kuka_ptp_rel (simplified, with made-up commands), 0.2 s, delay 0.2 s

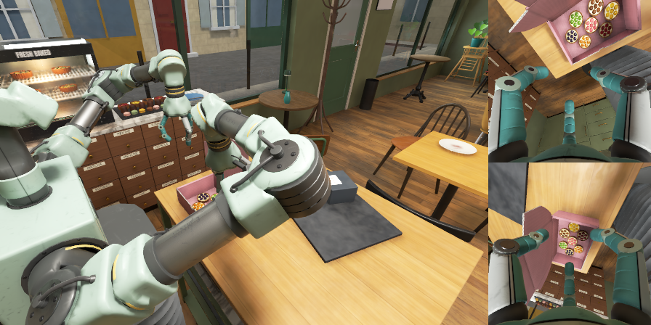R joints 122 25 -97 114 -102 94 82, 440 -43 248, 23 11 -97, -90 39 -17, 73, tips 0 -45 146, 38 22 146, -39 22 147. L joints 120 45 -90 105 -112 132 -75, 433 230 290, 0 0 -100, 0 -100 0, 74, tips 0 45 146, 39 -22 146, -39 -23 146. Torso joints 344. Base. Camera 116 -521 687, 52 66 -54, 78 -62 0

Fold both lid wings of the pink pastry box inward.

R: PTP_REL {A1 -0.30, A2 0.36, A3 -1.46, A4 -5.17, A5 0.17, A6 0.37, A7 -5.72}
R: GRIP(73.4)
L: PTP_REL {A1 -0.75, A2 0.25, A3 -0.96, A4 -2.54, A5 -1.12, A6 -0.73, A7 0.44}
L: GRIP(74.2)
